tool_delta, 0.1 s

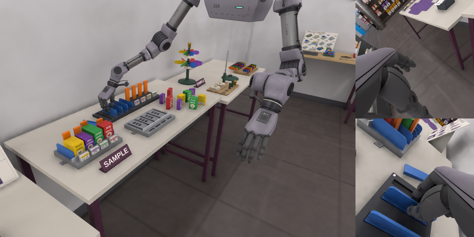R -384 615 1222, 0 100 0, -54 0 -84, 2, tips 15 37 125, 21 53 126, 5 53 126, -11 40 66, -27 37 60. L 259 440 627, 0 100 0, 66 0 75, 96, tips 15 12 123, 26 -105 124, 5 -106 125, -16 -106 122, -40 -102 103. Base. Camera 660, 2 47 88, 100 -4 0

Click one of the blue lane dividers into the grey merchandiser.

R500500500500500500498t502520492i499491495m500493495r500500497l500500498 L500500500 B500500500
